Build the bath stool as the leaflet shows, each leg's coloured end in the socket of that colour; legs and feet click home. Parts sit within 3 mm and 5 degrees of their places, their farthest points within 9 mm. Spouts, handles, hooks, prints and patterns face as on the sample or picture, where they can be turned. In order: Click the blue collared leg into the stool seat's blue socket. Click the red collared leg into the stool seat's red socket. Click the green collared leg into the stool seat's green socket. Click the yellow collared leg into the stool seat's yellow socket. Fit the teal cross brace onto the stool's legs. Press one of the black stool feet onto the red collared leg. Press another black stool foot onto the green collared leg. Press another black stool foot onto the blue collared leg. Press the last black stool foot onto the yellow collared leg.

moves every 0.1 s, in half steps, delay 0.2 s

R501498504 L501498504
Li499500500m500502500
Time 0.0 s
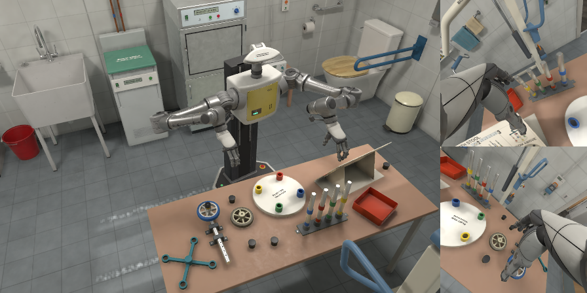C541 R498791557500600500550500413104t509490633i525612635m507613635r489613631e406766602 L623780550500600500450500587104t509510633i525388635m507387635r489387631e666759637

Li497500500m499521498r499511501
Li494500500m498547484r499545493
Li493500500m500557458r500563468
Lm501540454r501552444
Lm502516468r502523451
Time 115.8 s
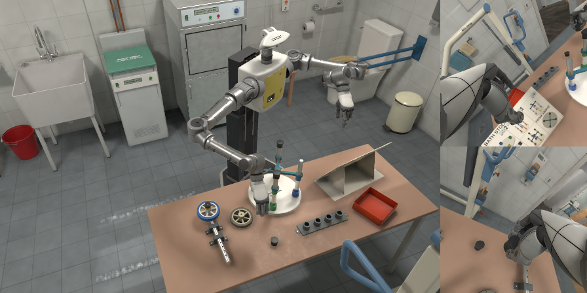C541 R536811494501600494516494402018t516533633i524562633m506574636r489567632e458751570 L641763590501600495486505599041t512489634i516410635m507453580r489456571e686745686

R558420570502486500500t502523489i499489496m500493499r500492497
R560426573500486500500t502523489i498486495m500498501
R552444563500488500500t498489505i500507503m501507505r500502502
R528470536t498492505i500503503m500503504r500500502
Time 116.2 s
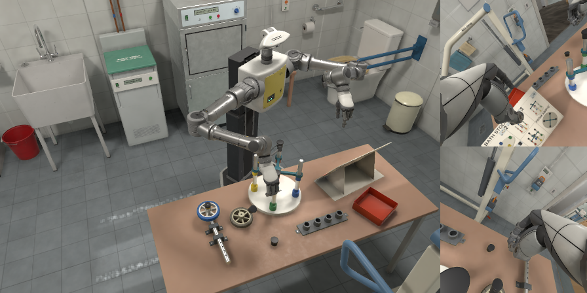C541 R548795507501600494526494404000t519548629i525557632m506555630r489560629e460742569 L641763590501600495486505599041t512489634i516410635m507453580r489456571e686745686

Rt499496504r500499502
Rt500502501i500498501m500497501r500496501
R496498503500500500500t501505500i500495500m500496500r500495500
R499496504i500495500
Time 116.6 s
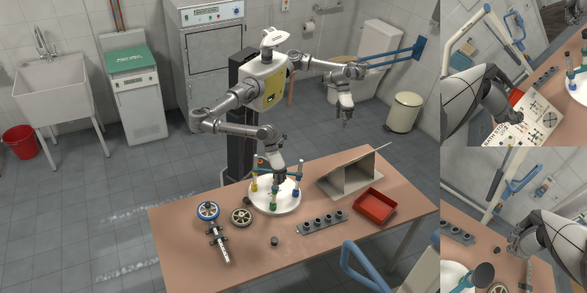C541 R553790513501600494530494405001t517542634i525560635m506559635r489560631e461740568 L641763590501600495486505599041t512489634i516410635m507453580r489456571e686745686

Rt501512496i499493498m500497499
Rt503527488i497485493m500493496
Rt504531485i496483492m500491496
Rt502521491i497488495m500494498
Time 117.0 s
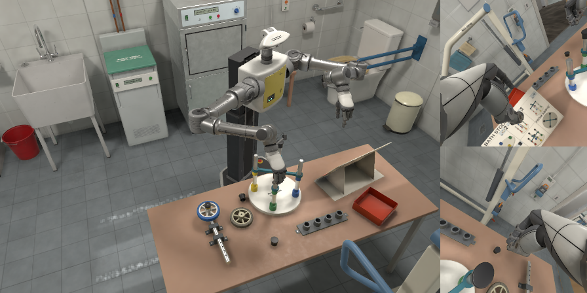C541 R553790513501600494530494405000t518547634i525556636m506555635r489555631e461740568 L641763590501600495486506599041t512489634i516410635m507453580r489456571e686745686

Rt502510495i500492496m499498499
Rt500502499i503496499m499501500
Rt500499499i501498499
hold
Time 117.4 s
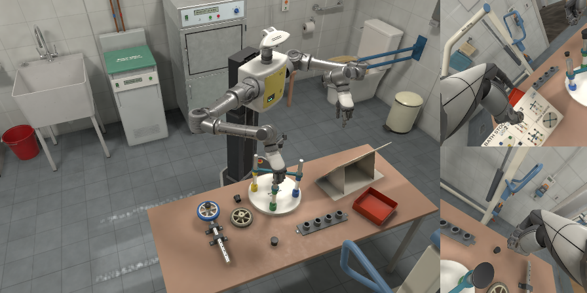C541 R553790513501600494530494405000t518549633i525558636m506554635r489555631e461740568 L641763590501600495486505599041t512489634i516410635m507453580r489456571e686745686

hold
hold
hold
hold
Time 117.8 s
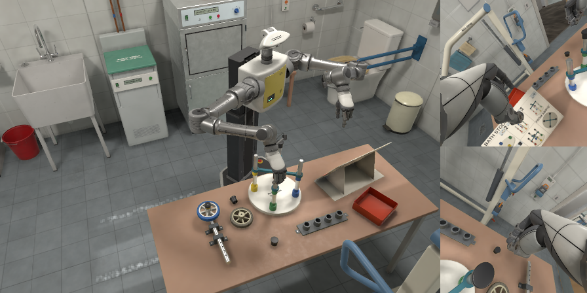C541 R553790513501600494530494405000t518546633i526557635m506554634r489555631e461740568 L641763590501600495486505599041t512489634i516410635m507453580r489456571e686745686

Rt500502500
hold
hold
hold
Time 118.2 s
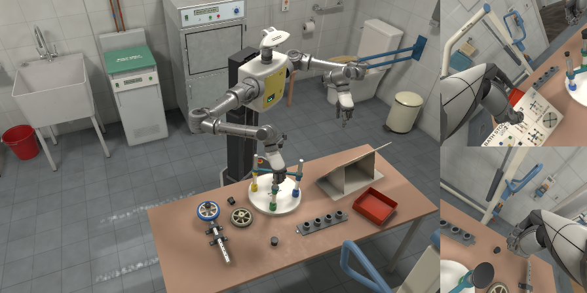C541 R553790513501600494530494405000t518546633i526557635m506554634r489555631e461740568 L641763590501600495486505599041t512489634i516410635m507453580r489456571e686745686

hold
Rt500502499
hold
Ri499498499
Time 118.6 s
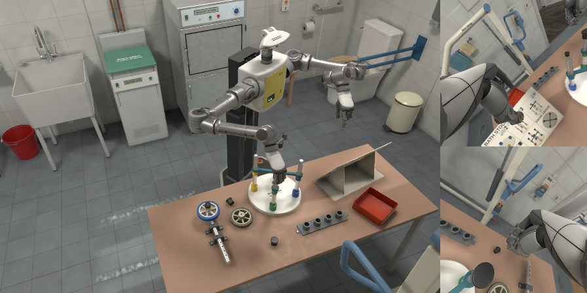C541 R553790513501600494530494405000t518547633i526558635m506554634r489555631e461740568 L641763590501600495486505599041t512489634i516410635m507453580r489456571e686745686

hold
R499496504t500502500
R498484498t499495501i500505501m501507502r500507501
R496470488t496479502i501517502m501517502r500517502
R494468460t495471501i501529501m500530502r500528501
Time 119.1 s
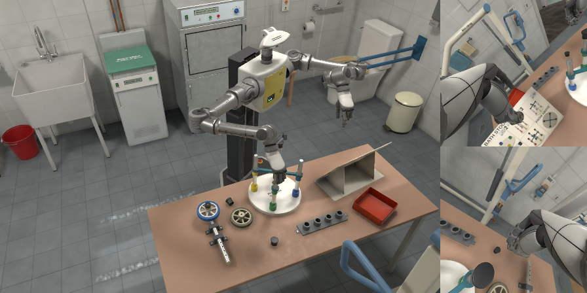C541 R553790513501600494530494405000t518546633i525558635m506555635r489556631e461739568 L641763590501600495486505599041t512489634i516410635m507453580r489456571e686745686

R493480430t495472499i499521499m500528499r500527499
R490508412t497483499i499515499
R490536410500498500500i499507499r500508499
R492566426
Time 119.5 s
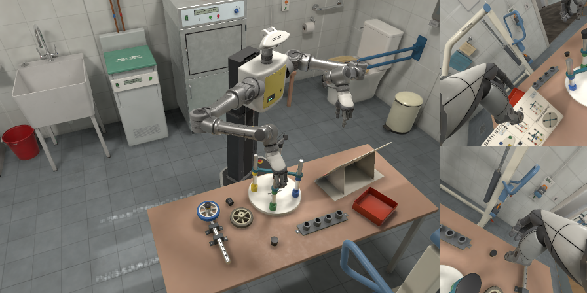C541 R552785503501600495530495405052t513516634i525584636m507586636r489586632e465742565 L641763590501600495486506599041t512489634i516410635m507453580r489456571e686745686

R495586446498498498500e524580484
R496600462
R496606472498498500500
R495610481498498500500
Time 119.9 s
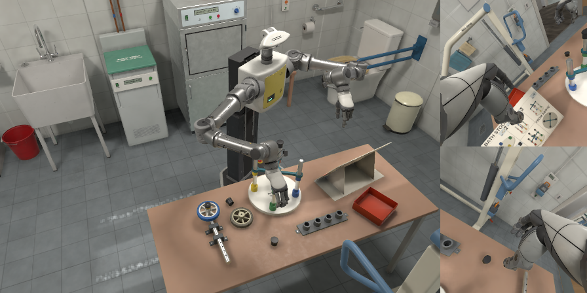C541 R551799488502600496531495405062t512511634i525590635m507590635r489590632e469756562 L641763589501600495486506599041t512489634i516410635m507453580r489456571e686744686

R497610484
R498610488
R498610490498498500500e521572503
R497610494e523574504
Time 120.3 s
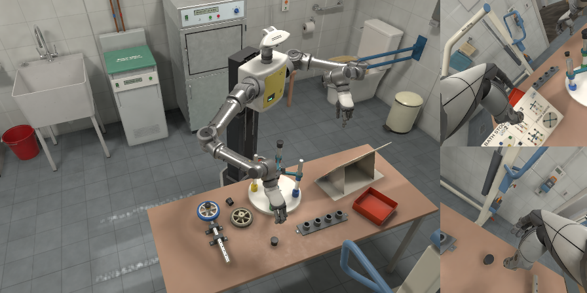C541 R550822483501600495532495405062t512511634i525590635m507590635r489590632e472768562 L641763590501600495486506599041t512489634i516410635m507453580r489456571e686745686

R498608498500498500500e522570509
R500590500
R500570502
R501548504498500498500
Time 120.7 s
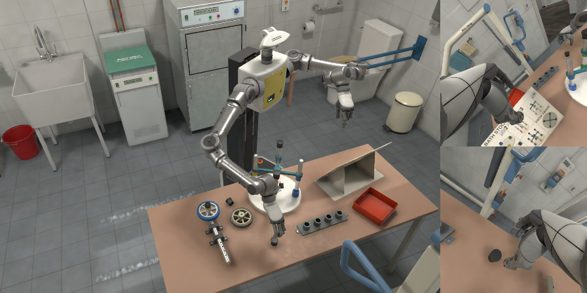C541 R550844481501600496533496406062t512511634i525590635m507590635r489590632e475781564 L641763590501600495486506599041t512489634i516410635m507453580r489456571e686745686

R499532504
R498518502
R498510502
hold
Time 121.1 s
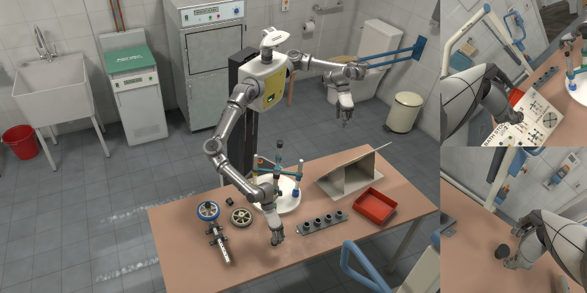C541 R550854481502600495534495406062t512511634i525590635m507590635r489590632e477785565 L641763590501600495486506599041t512489634i516410635m507453580r489456571e686745686

hold
hold
R501508504t501505500i500497500m500497500r500497500
R503520504t501507500i500495500m500495500r500495500
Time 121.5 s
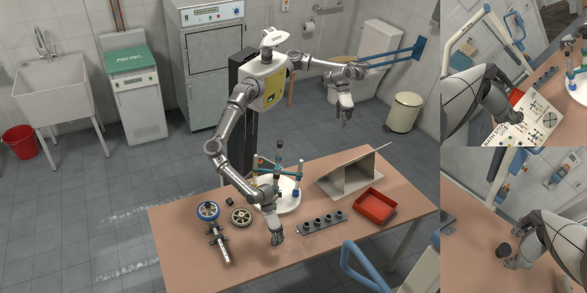C541 R550855481502600495534495406062t512511634i525590635m507590635r489590632e477786565 L641763590501600495486505599041t512489634i516410635m507453580r489456571e686745686

R503534504i500495500r500495500
R500540502t501504500i500495500m500495500r500495500
R500538502t501504500i500495500m500495500r500495500
R501532504i500495500m500495500r500495500
